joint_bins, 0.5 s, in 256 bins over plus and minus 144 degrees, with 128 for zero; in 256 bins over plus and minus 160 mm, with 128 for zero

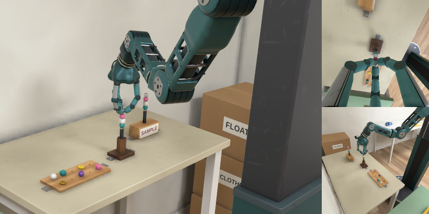R joints 23 32 78 6 -70 171, 581 -200 164, 0 0 -100, -97 24 0, 9, tips 0 -12 152, 12 7 152, -12 7 152. Torso joints 776. Base. Camera -578 921 740, 63 -71 -33, -73 -68 7

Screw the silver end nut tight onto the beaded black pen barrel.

128 128 128 128 128 128 0 128 127 129 130 129 130 125 129 130 128 128 128 128
